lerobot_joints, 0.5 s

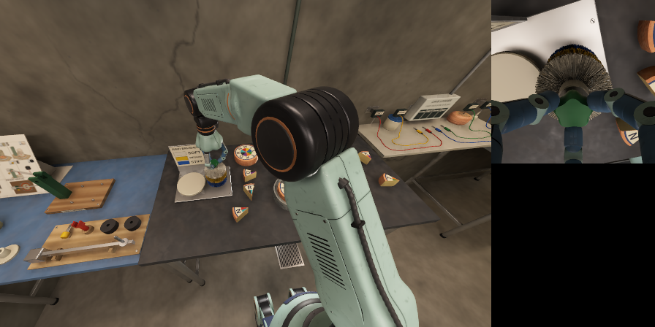R joints -27 31 74 -3 69 165, 512 258 157, 0 1 -100, -73 -69 -1, 29, tips 0 -23 146, 19 12 146, -19 12 145. Torso joints 279. Base. Camera 51 198 628, 67 -10 -73, -15 -99 0
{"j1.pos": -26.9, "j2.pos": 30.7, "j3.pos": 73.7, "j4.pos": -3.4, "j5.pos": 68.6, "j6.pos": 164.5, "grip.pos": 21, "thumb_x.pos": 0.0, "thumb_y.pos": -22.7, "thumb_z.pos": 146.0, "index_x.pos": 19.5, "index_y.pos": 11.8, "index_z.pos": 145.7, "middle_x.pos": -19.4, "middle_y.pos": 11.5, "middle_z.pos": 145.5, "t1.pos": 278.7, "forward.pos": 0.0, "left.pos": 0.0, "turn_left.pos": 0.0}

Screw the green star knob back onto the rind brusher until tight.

{"j1.pos": -26.9, "j2.pos": 30.5, "j3.pos": 73.6, "j4.pos": -3.4, "j5.pos": 68.9, "j6.pos": 166.9, "grip.pos": 24, "thumb_x.pos": 0.0, "thumb_y.pos": -26.7, "thumb_z.pos": 146.3, "index_x.pos": 22.7, "index_y.pos": 13.8, "index_z.pos": 145.9, "middle_x.pos": -22.2, "middle_y.pos": 13.5, "middle_z.pos": 145.7, "t1.pos": 278.8, "forward.pos": -0.1, "left.pos": -0.1, "turn_left.pos": 0.0}
